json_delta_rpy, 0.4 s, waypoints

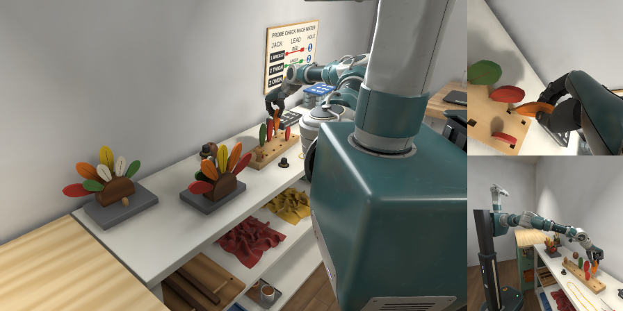R 42 -877 128, -21 -27 -94, 80 -60 -1, 4, tips 15 38 124, 24 57 125, 7 56 125, -9 41 62, -21 40 56. Base. Camera 244 363 619, -2 -88 -48, -100 2 0

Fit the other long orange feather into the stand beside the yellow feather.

{"arm": {"position": {"x": 12.5, "y": 10.0, "z": 101.7}, "rotation": {"roll": 0.9, "pitch": -0.7, "yaw": 0.0}, "grip": 0.00, "thumb": {"thumb_x": 0.8, "thumb_y": 11.4, "thumb_z": -3.6}, "index": {"index_x": -0.9, "index_y": -5.0, "index_z": -1.6}, "middle": {"middle_x": -0.6, "middle_y": -6.0, "middle_z": -2.8}, "ring": {"ring_x": -0.2, "ring_y": -0.1, "ring_z": -3.7}, "little": {"little_x": -0.2, "little_y": 0.8, "little_z": -2.6}}}
